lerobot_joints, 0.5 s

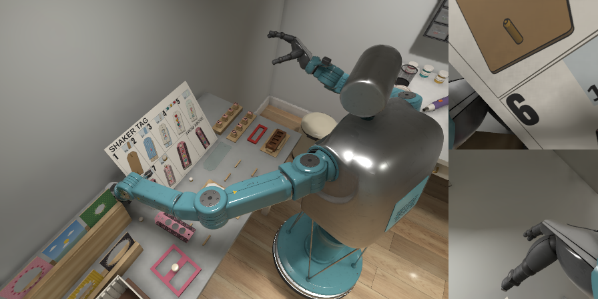R joints 85 9 -54 131 -8 -85 129, 502 58 422, 52 85 5, 80 -51 33, 96, tips 15 -12 123, 21 106 124, 4 106 125. L joints 89 80 -86 52 89 -41 9, 517 736 19, 3 2 -100, -83 -56 -3, 5, tips 17 -32 107, 18 -60 108, 6 -44 67. Torso joints 182. Base. Camera -120 711 975, 50 -36 -79, -58 -82 0
{"right_j1.pos": 84.6, "right_j2.pos": 9.0, "right_j3.pos": -53.6, "right_j4.pos": 130.8, "right_j5.pos": -7.7, "right_j6.pos": -85.3, "right_j7.pos": 128.5, "right_grip.pos": 100, "right_thumb_x.pos": 15.0, "right_thumb_y.pos": -11.9, "right_thumb_z.pos": 123.1, "right_index_x.pos": 21.2, "right_index_y.pos": 105.6, "right_index_z.pos": 124.3, "right_middle_x.pos": 4.0, "right_middle_y.pos": 106.1, "right_middle_z.pos": 125.3, "left_j1.pos": 89.4, "left_j2.pos": 79.6, "left_j3.pos": -86.5, "left_j4.pos": 52.0, "left_j5.pos": 89.2, "left_j6.pos": -41.0, "left_j7.pos": 8.6, "left_grip.pos": 5, "left_thumb_x.pos": 17.5, "left_thumb_y.pos": -31.6, "left_thumb_z.pos": 106.9, "left_index_x.pos": 18.3, "left_index_y.pos": -59.9, "left_index_z.pos": 108.2, "left_middle_x.pos": 6.4, "left_middle_y.pos": -43.7, "left_middle_z.pos": 67.3, "t1.pos": 181.5, "forward.pos": 0.0, "left.pos": 0.0, "turn_left.pos": 0.0}

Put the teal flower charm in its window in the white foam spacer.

{"right_j1.pos": 84.6, "right_j2.pos": 9.0, "right_j3.pos": -53.6, "right_j4.pos": 130.8, "right_j5.pos": -7.7, "right_j6.pos": -85.3, "right_j7.pos": 128.5, "right_grip.pos": 100, "right_thumb_x.pos": 15.0, "right_thumb_y.pos": -11.9, "right_thumb_z.pos": 123.1, "right_index_x.pos": 21.2, "right_index_y.pos": 105.6, "right_index_z.pos": 124.3, "right_middle_x.pos": 4.0, "right_middle_y.pos": 106.1, "right_middle_z.pos": 125.3, "left_j1.pos": 89.0, "left_j2.pos": 91.0, "left_j3.pos": -86.8, "left_j4.pos": 71.2, "left_j5.pos": 78.3, "left_j6.pos": -35.4, "left_j7.pos": 21.7, "left_grip.pos": 0, "left_thumb_x.pos": 17.5, "left_thumb_y.pos": -34.4, "left_thumb_z.pos": 105.2, "left_index_x.pos": 18.2, "left_index_y.pos": -55.5, "left_index_z.pos": 106.9, "left_middle_x.pos": 6.4, "left_middle_y.pos": -44.7, "left_middle_z.pos": 64.1, "t1.pos": 181.5, "forward.pos": -0.1, "left.pos": 0.0, "turn_left.pos": 0.0}
